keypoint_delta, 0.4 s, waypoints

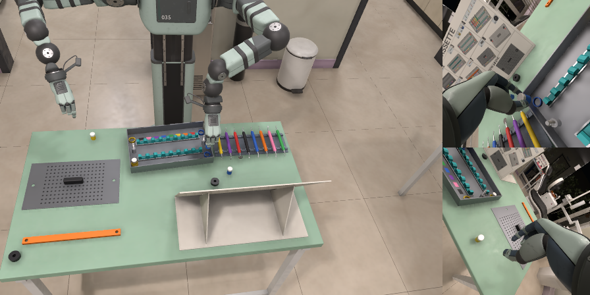R -416 908 872, 1 100 0, 47 0 -88, 12, tips 13 22 105, 13 57 106, 6 36 63, -8 34 55. L 56 969 827, 1 100 0, -14 0 99, 6, tips 13 -25 105, 13 -51 106, 5 -38 54, -8 -35 48. Base. Camera 1048, 8 77 64, 99 -11 0

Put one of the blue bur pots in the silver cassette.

R501500500497499504502499496t500500500i499500500m500500500r500500500 L500519500501500494499500506t501491498i501508498m500500500r500500500 B500500500
